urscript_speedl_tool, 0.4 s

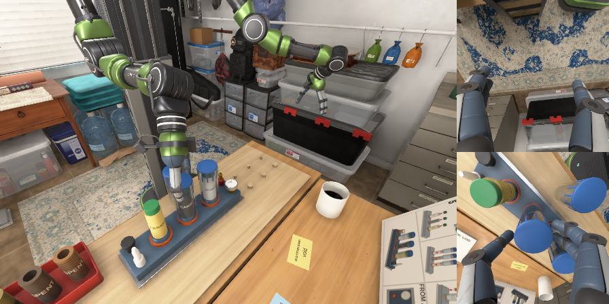R -118 366 370, 0 100 1, -8 -1 100, 61, tips 0 -40 146, 12 38 146, -12 38 146. L 388 413 941, 0 100 0, -55 0 84, 126, tips 0 75 145, 12 -74 147, -12 -74 147. Base. Camera 1383, 0 59 81, 100 1 0

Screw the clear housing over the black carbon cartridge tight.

speedl(in_tool([-0.001, -0.001, -0.001, 0.00, 0.00, -0.77]), a=5) # right
rq_move(154) # right
set_thumb([0.000, 0.016, 0.000]) # right
set_index([0.000, -0.013, 0.000]) # right
set_middle([0.000, -0.013, 0.000]) # right
speedl(in_tool([0.000, 0.000, 0.000, 0.00, 0.00, 0.00]), a=5) # left
rq_move(0) # left
set_thumb([0.000, 0.000, 0.000]) # left
set_index([0.000, 0.000, 0.000]) # left
set_middle([0.000, 0.000, 0.000]) # left
set_base([0.000, 0.000, 0.000])
